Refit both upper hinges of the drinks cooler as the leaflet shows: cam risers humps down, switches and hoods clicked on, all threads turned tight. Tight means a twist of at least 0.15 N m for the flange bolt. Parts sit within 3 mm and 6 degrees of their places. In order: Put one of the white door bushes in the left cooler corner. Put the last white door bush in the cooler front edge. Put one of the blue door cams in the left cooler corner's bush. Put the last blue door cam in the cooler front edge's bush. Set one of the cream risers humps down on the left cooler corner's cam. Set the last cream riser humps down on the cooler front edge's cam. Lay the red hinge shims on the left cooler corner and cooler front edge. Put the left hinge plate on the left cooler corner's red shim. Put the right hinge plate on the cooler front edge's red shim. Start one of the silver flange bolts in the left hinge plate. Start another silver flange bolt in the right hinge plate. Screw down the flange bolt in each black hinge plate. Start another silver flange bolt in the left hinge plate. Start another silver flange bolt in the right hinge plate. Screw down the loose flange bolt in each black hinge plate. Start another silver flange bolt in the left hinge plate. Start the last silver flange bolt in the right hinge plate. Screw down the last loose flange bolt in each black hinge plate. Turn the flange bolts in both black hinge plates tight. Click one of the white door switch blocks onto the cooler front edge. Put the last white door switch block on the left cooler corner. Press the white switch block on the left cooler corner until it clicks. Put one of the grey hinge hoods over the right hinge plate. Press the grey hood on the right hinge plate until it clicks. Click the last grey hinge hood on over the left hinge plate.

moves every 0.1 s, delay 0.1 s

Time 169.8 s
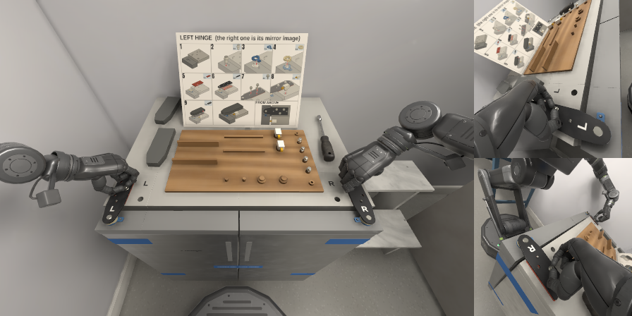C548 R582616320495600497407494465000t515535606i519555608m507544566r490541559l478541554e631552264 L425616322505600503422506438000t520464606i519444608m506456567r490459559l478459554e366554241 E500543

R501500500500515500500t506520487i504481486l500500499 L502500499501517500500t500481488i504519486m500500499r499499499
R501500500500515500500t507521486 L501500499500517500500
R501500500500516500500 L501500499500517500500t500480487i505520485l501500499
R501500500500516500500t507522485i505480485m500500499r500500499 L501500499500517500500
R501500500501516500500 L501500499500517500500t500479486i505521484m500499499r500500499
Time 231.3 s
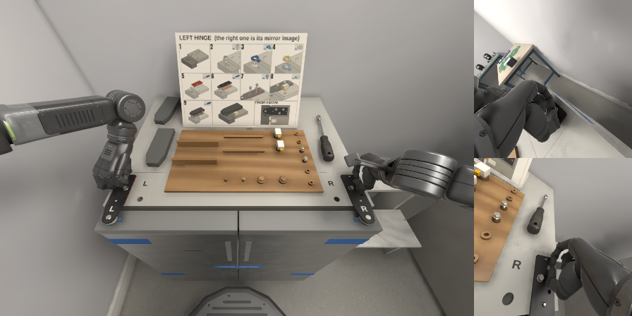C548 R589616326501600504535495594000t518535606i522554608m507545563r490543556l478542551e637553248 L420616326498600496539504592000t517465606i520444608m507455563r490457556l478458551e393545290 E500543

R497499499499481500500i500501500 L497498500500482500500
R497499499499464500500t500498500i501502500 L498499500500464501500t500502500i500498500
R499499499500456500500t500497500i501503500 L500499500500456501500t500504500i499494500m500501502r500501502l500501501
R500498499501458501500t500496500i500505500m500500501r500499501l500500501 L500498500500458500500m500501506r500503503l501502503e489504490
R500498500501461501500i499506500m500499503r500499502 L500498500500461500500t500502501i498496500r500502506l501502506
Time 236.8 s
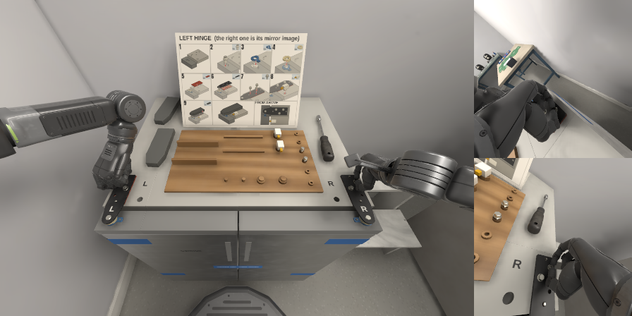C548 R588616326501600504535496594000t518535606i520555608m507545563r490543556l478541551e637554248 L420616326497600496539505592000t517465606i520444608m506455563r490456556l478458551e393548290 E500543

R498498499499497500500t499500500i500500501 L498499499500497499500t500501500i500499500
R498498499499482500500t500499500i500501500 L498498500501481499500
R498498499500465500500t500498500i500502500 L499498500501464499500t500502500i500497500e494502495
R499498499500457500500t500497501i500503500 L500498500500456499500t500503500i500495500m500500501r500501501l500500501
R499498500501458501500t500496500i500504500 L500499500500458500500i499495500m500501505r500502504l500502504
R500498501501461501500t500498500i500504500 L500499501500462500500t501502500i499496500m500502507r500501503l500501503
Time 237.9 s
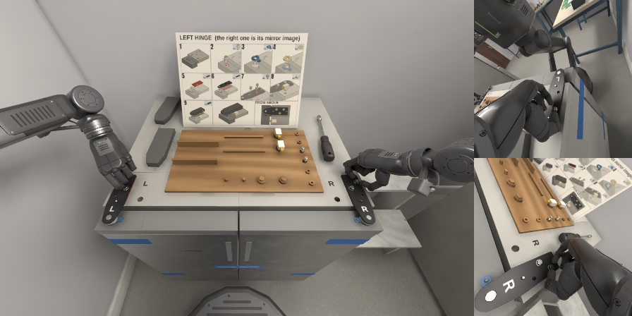C548 R588615326498600502437497577006t518532606i518562608m507543569r490541561l478540555e639554239 L420615326502600496440505580007t518469606i518438608m506456572r490459563l478460557e384550281 E500543

R498499499500455501500l500500502 L499499500500456500500r500500502
R498498500501451501500m500500502r500500502 L498500499500452500500r500500502l501500501
R497499499501445500500r500500502 L498500499501446500500e474501451
R497500498500440500500t500501500i500498499r500499503l501499502 L498500499501441500500t500499500i500501500r500501501l501501501
R498500498500442500500t500505500i500495499 L499500499501443499500t500495500i501505500
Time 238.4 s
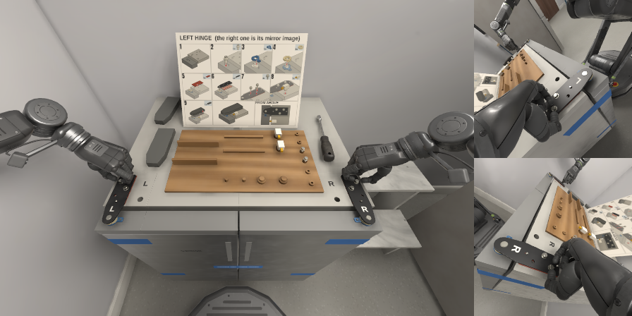C548 R587615326496600500401496510006t518532606i518562608m506543574r490541563l478540558e635553255 L419616327503600499401503514007t518469606i518438608m506457574r490459566l479460559e372551263 E500543

R499500498500450500500i500495500 L499500499501450499500
R500500498500454500500i500495500 L499500499500454500500i501505500
R499500498500458500500t500498500i501495500 L499499498500459500500i499500500
R499500498500461499500i501495500e480498528 L499499498500462500500i499499500
R499500498500464499500i501495500 L499500498500464500500t500502500i500502499
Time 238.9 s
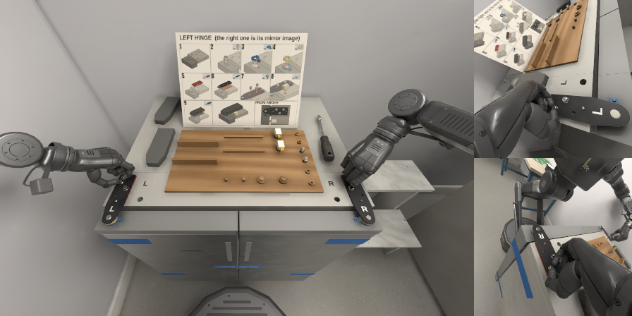C548 R587616326496600497429495430001t518534607i519556608m506543574r490540566l479539560e624555276 L419616327503600502425503433000t518464606i519442608m506457574r490460566l479461559e366552243 E500543

R500500499500465499500t500503498i500498498l500500499 L500500499500464500500t500498498i501506497m500500498r500500498l500499498
R501500499500464499500t500505498i500497497m500500498r500501498l500501498 L500499499500463500500t501494496i502510495m500500497r500500497l500500497
R502500499500464499500t501506498i501496497m500500497r500500497l500500497e487495514 L500499499500463500500t501493496m500500497r500500497l501500497
R501500499500465499500t500506498i501494497e488488512 L499499499501465500500i502509496m500500497r500500497l501499497
R501500499500483500500m500500497r500500497l501500497 L499498499501482500500t501493497m500500497r500500497l501499498
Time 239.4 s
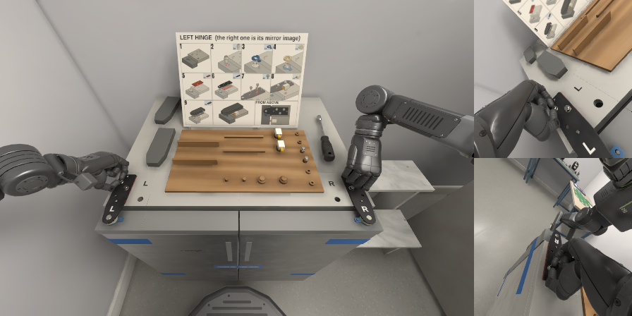C549 R587615325500600496490496401000t518535606i519555608m506544572r490540564l479539558e616552286 L419616327501600503485503401000t517464605i519443607m506457571r490460563l479461556e366553241 E500543

R501500499500506500500t500507497i501493496m500500497r500500497 L500498500501505500500m500500497r500500497l500500498
R500500500500525500500t501507497i502492496m500500497l501501498e507500492 L500499500500524500500m500500497r500500497l500500498
R500500500500532500500t501508496i502491495m500500497r500500497l500501498 L501500500500532500500t500496498i500506497m500500497l500500498
R500500500500536500500m500500497 L501500500500535500500m500500497r500499497l500499498
R501500500500536500500t502509495i501490494m500500497r500501498l500501498 L500500499500536500500t500495497i500507496m500500497l500499498
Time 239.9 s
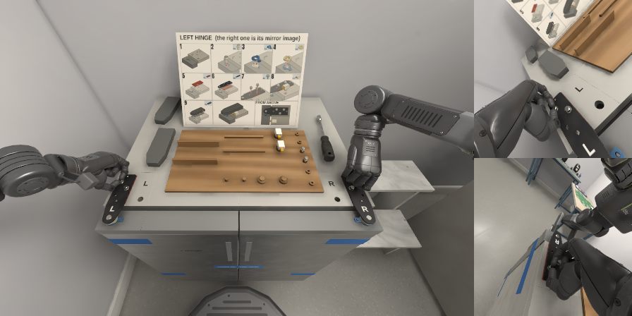C548 R587616325499600496469496405000t517535606i520555608m506544567r490540560l479540554e619553283 L419616327502600503464504407000t518464605i519444608m506457566r490460559l479460553e365553240 E500543

R501500500500537500500e516501482 L500500499500536500500t500493497i501508496
R501500500501536500500m500501497r500501498l500501498 L500500499500536500500t501493497i502509495m500499498r500499499l500499499
R502500500501537500500 L501500499500537500500i502510495l500499499
R502500499500543500500 L501500499500543500500t501493497r499499499
R502500499500549500500i500491495r499501499l500501499 L501500498500549500500i502510494m500499499r499499499
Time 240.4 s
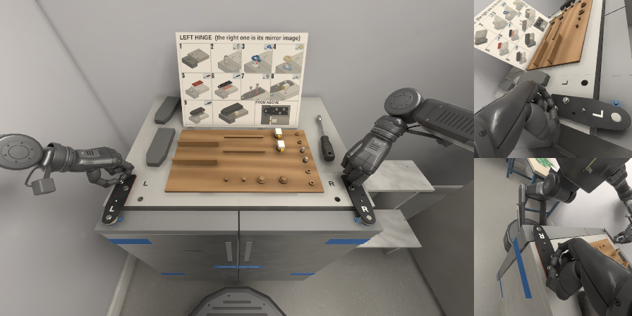C549 R587615326497600497419496442000t517535606i520555608m506545563r490541557l479541552e627553271 L419616327503600502416504446000t518463605i519443608m506456563r490459557l478459551e367552248 E500543

R503500499500555500500 L501500498500555499500
R503500499500558500500 L501500497500559499500e520501551
R502500498500558500500 L500500497499558500500
R502500498501554500500 L500500496499554500500
R502500497501550500500 L499500496499549500500e525499540
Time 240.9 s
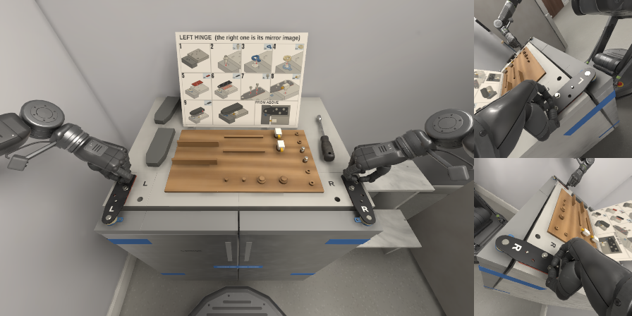C549 R587615326497600500403497523000t517535606i519555608m506545563r490542556l478542551e636553252 L420616327504600499404504528000t517463606i519443608m506455562r490458556l478458551e374553266 E500543

R501500497501544500500 L498500496500544500500e523494533
R501500497500538500500 L497500497500539501500e520494526
R500500497500536500500 L497501497500537501500
R500500497500536500500 L497501497499536501500
R500500496500537500500 L497500497500536501500
